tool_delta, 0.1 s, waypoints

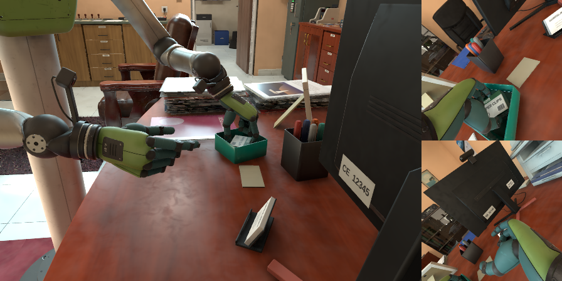R -55 226 496, 76 18 62, 63 0 -78, 42, tips 15 7 124, 15 86 125, 6 44 74, -10 40 66, -22 39 60. L 83 351 736, 0 100 -1, -95 0 31, 28, tips 15 -17 124, 15 -76 125, 6 -45 63, -10 -42 56, -22 -41 51. Camera 380, 0 42 91, 100 0 0

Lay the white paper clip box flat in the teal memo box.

R499500500500500500501t500499500i500500500m500500500r500499499l500500500 L500500500500500501485t501482496i502518496m500500500r500501501l501501501
